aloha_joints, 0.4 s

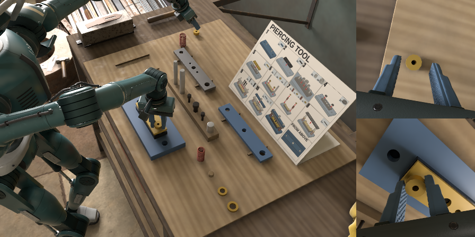R joints 112 -2 -127 76 -56 62 159, 485 31 89, 0 0 -100, -99 12 0, 27. L joints 94 60 -114 49 -86 47 23, 590 626 74, 43 25 -87, 51 -86 0, 42. Torso joints 427. Base. Camera 605 -768 1065, -4 65 -76, 100 6 -1
[1.633, 1.050, -1.992, 0.863, -1.507, 0.822, 0.407, 0.38, 1.946, -0.036, -2.212, 1.321, -0.981, 1.089, 2.778, 0.25, 0.427, 0.000, 0.000, 0.000]

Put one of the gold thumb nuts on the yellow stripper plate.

[1.633, 1.050, -1.992, 0.863, -1.507, 0.821, 0.407, 0.38, 1.946, -0.036, -2.212, 1.321, -0.981, 1.089, 2.778, 0.38, 0.427, 0.000, 0.000, 0.000]
